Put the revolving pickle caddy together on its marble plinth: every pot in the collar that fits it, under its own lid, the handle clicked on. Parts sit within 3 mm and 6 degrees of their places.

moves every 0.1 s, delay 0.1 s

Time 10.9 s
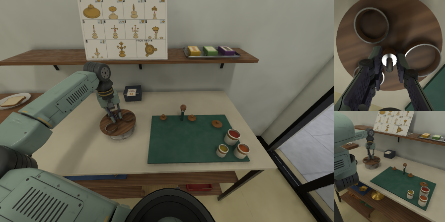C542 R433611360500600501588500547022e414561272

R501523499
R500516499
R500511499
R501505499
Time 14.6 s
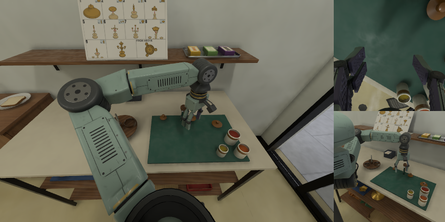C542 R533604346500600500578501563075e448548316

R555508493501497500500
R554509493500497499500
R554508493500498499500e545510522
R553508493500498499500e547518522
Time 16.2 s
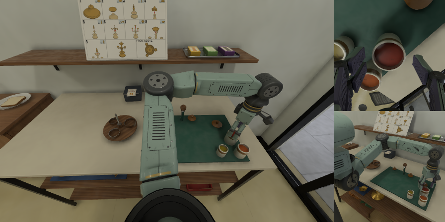C542 R583614339500600500571500570075e493553334

R500516499500500500460
R500509499500500500460
R500504500500500500460
R500501501500500500460
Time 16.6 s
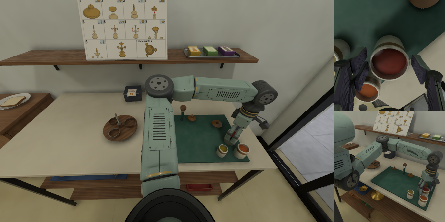C542 R583620339500600500571500570066e493556335

R500500500500500500460
R500499500500500500490
R500499500500500500490
R500499500500500500490
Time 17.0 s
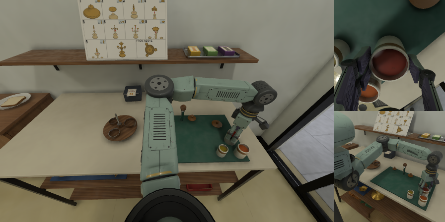C542 R583620339500600500571500570057e493556335

hold
hold
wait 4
R499492500
R499486500
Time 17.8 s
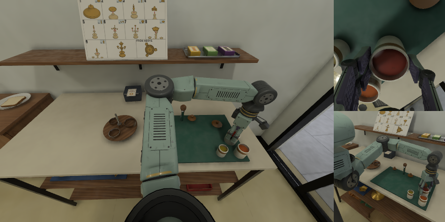C542 R583620339500600500571500570057e493556335

R500485500
R500487500
R500492500
hold
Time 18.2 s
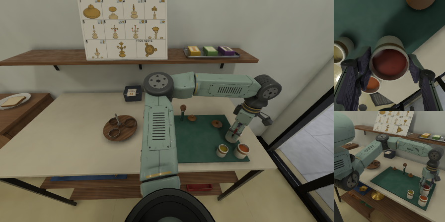C542 R583614339500600500571500570057e492553335

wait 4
R500500500
hold
hold
hold
R486498502500499500500
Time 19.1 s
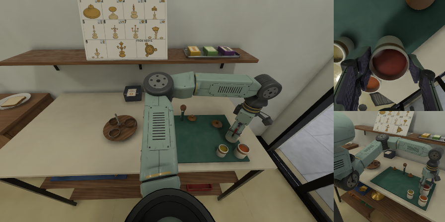C542 R583614339500600500571500570057e492553334

R470497505500497500500
R458496508500495499500
R451496510500495500500
R448496510500495501500
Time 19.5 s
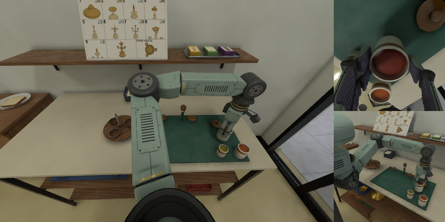C542 R569613342501600501568499574057e481553333

R446496510499494501500
R447495509499495500500
R447495509500495500500
R446496510500494501500
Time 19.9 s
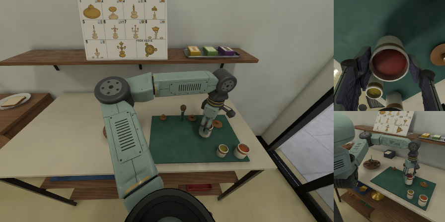C542 R546612346501600500562499579057e460553325

R446496511500494501500
R447496510500495501500
R446495510500495501500
R446495510500494500500
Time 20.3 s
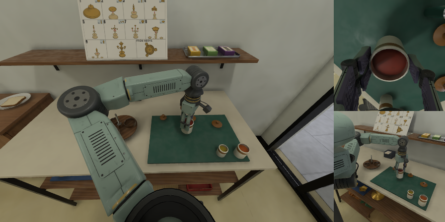C542 R523610351500600501555499584057e443554313

R447496510499494500500
R447496510499495501500
R446495510500495501500
R447495510501494501500
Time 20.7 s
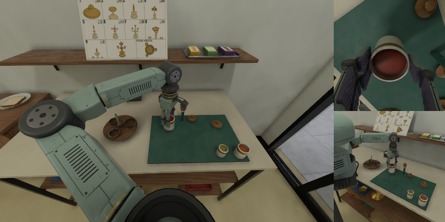C542 R499608355500600500548500588057e430556301

R446495510500494500500
R448496510500495500500
R448496510500495501500
R446496510500494501500
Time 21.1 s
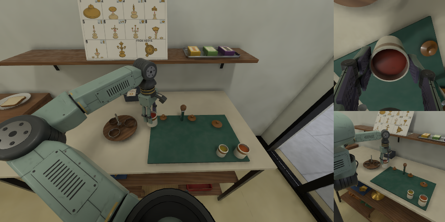C542 R476607359501600500541500591057e422557289

R447496510500494501500
R448496509500495501500
R453497509500495500500
R465502507501496500500
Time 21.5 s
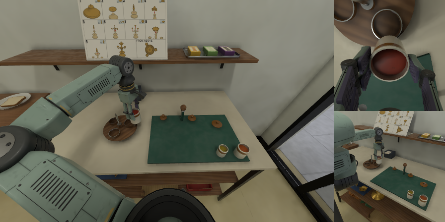C542 R453605364500600500533500594057e418558282

R481508504501498501500
R493507501
R498502501
hold
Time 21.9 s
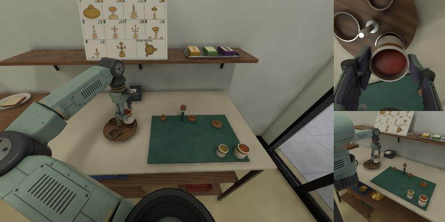C542 R446608365500600500530500595057e417560280

R501499500
R501500500
R501504500
R501509500
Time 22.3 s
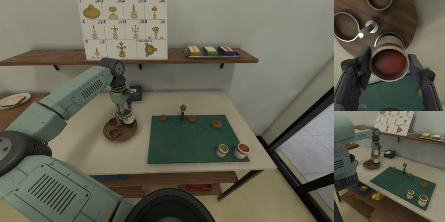C542 R446608365500600500530500595057e417560280

R501510499
R501508499
R500507500
R500508500
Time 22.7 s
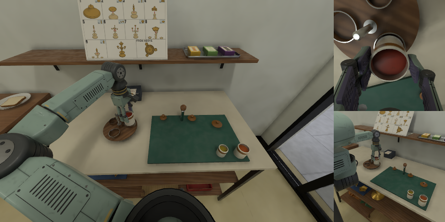C542 R446612365500600500530500595057e417562280

R500508500
R500507500
hold
hold
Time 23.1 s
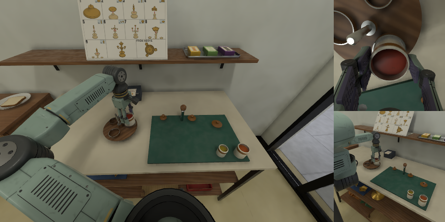C542 R446615365500600500530500595057e416564280

R500500500
hold
R500500500500500500513
hold
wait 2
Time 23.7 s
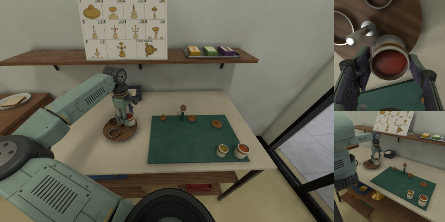C542 R446615365500600500530500595063e416564280

R500498500
R501486500
R505474499500500500497
R522479493500501500500
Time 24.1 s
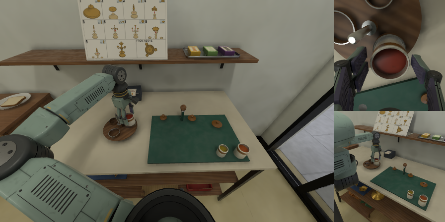C542 R446613365500600500530500595070e417563280

R540492487499502500500
R551500484499503500500
R553502484500503500500
R552502484500503500500
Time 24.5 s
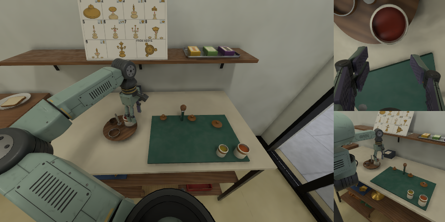C542 R461608361500600500533500595067e418559282

R553502483500503499500
R552503484500503499500
R553503483499503499500
R552503484499503499500
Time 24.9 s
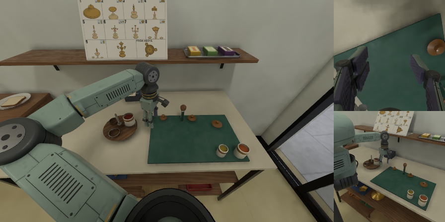C542 R484609353499600501537500593067e422557288

R554502484500503499500
R553502484500503500500
R553503484500504500500
R552503484500503499500
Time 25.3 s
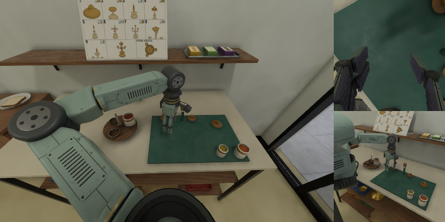C542 R507610346499600500541500591067e430554300

R552502483500503499500
R552502483500503499500
R553503484499503499500
R553503484500503499500
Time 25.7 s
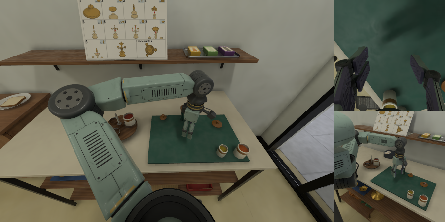C542 R529611339499600501545500589067e443551313

R552502484500503500500
R552502484500503500500
R552502484500503499500
R552502484500503499500e548513524
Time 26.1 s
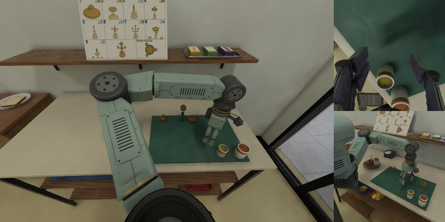C542 R552612332499600500549500587067e463548325

R552502484500503499500e551516522
R551503485500503499500
R548502485500503499500
R538502488500503499500
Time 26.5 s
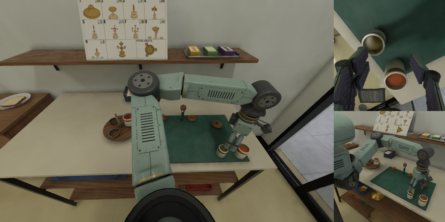C542 R574613325499600500553501585067e485551333

R526501492
R513501497
R505500499
hold
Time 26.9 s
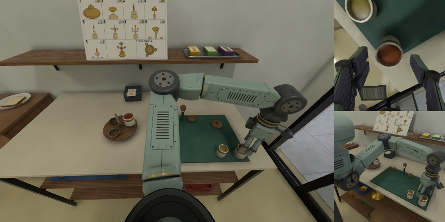C542 R587614321500600500555500584067e498551334

hold
R499509500
R499518499
R499519499
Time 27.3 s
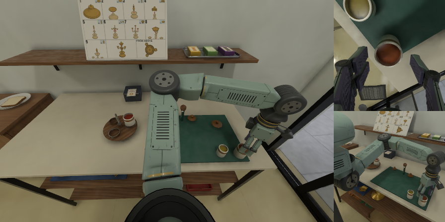C542 R587615321500600500555500584067e497552335

R499516500500500500460
R500510500500500500460
R500504500500500500460
R500501500501500500460
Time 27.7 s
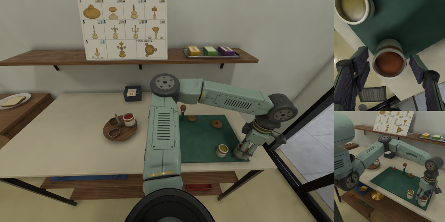C542 R587622320500600500555500584062e497555335

R500500500501500500460
R500500500500500500490
R500500500500500500490
R500500500500500500490
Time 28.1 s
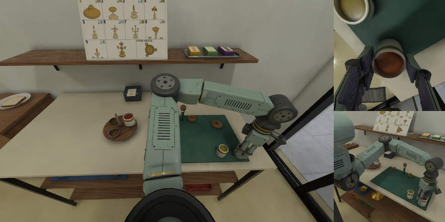C542 R587622320500600500555500583049e498555335

hold
hold
R500493500
R500486500
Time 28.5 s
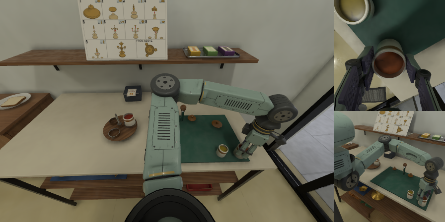C542 R587622320500600500555500583048e498555335

R500484500
R500487500
R500493500
hold
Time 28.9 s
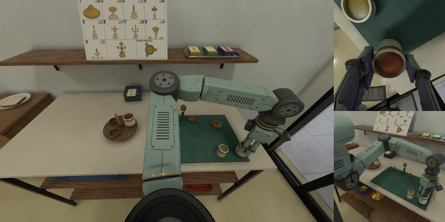C542 R587616321500600500555500584048e497552334

hold
R497486500
R491472501
R475470504500501500500
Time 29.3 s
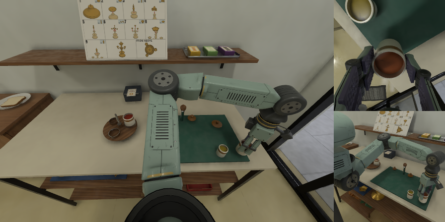C542 R586612320500600500555500583048e497551334

R459478507500502500500
R449488509499502500500
R445496509499502501500
R445501509500502501500
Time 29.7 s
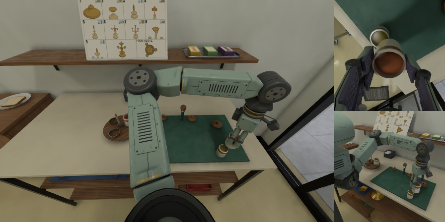C542 R568604324501600500557499582048e481548331

R445501509500502501500
R445501509499502501500
R444501509499502501500
R445501509500502501500
